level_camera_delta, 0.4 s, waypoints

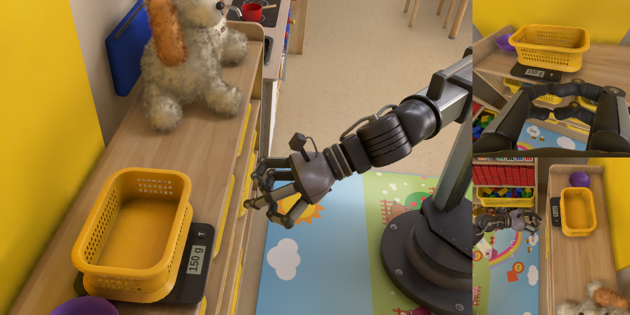R 26 563 539, -88 46 -13, -15 0 99, 0, tips 0 0 147, 18 11 108, -18 11 108, -18 -11 108. Camera 1397, 0 65 76, 100 0 0

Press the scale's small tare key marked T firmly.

R514495502500500502501t500500500i500500500m500501500r500500500
